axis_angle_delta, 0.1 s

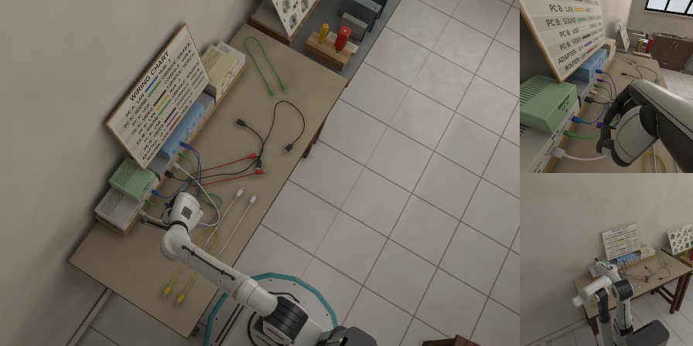R 586 -157 125, 46 -1 -89, -1 -100 0, 0, tips 24 51 154, 26 77 157, 9 64 89, -14 61 80, -31 59 72. Base. Camera 135 172 1973, 13 -31 -94, -85 -52 6

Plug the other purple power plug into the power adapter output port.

position: 2.5 -0.9 -0.5; rotation: 0.03 0.12 -0.99 4.5; thumb: 0.1 1.5 -0.7; index: 0.3 -1.5 -0.9; middle: 0.0 0.0 0.1; ring: -0.1 0.0 0.0; little: 0.1 -0.1 0.0
base: 0.0 0.0 0.0
